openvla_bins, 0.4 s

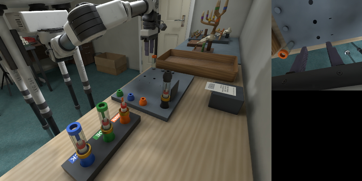R 76 -216 724, 4 84 53, -54 47 -70, 44. Camera 387, -4 -84 -54

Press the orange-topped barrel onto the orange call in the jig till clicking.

155 101 193 128 128 128 101
